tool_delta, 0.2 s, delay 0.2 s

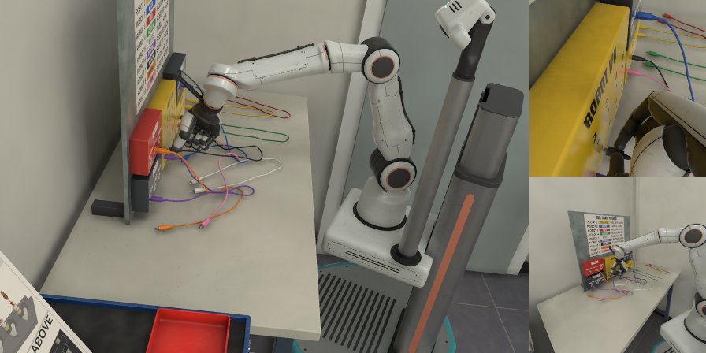R -174 850 1384, -47 82 -32, 9 41 91, 0, tips 24 52 154, 26 79 157, 9 64 89, -14 61 79, -31 59 72. Base. Camera 918, 6 55 84, 99 -11 0

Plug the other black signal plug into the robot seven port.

R508498503500500500500t504522488i505478487m500500500r500500500l501500500 B500500500
